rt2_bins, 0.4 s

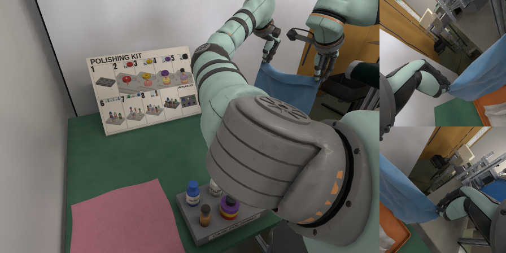R 531 -24 272, 0 0 -100, 67 -74 0, 0, tips 15 38 102, 18 49 105, 3 43 104. L 681 96 273, 5 2 -100, -71 71 -2, 0, tips 9 -31 103, 17 -37 104, 3 -45 103. Base. Camera -119 295 532, 81 8 -58, 10 -99 0

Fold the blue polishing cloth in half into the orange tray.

0 128 128 128 128 128 128 255 128 128 128 128 128 128 128 128 128 128 128 128 128 128 128 255 128 128 128 128 128 128 128 128 128 128 128 128
